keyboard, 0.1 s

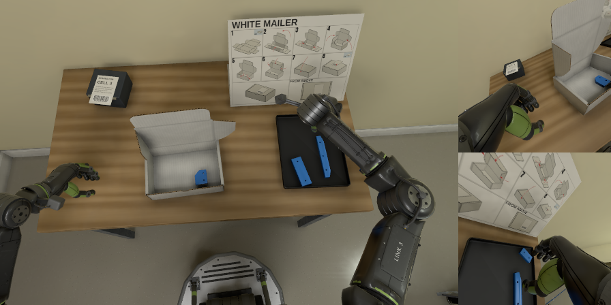R 290 828 425, 20 97 -14, 50 2 86, 54, tips 15 13 125, 21 81 126, 4 81 125, -13 81 121, -28 84 110. L -387 798 206, 34 94 -1, -4 1 -100, 26, tips 15 -26 124, 21 -67 125, 4 -67 126, -12 -67 121, -27 -70 109. Base. Camera 938, 0 93 36, 100 0 0

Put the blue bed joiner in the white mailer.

R> d20 f1 w12 e2 l1
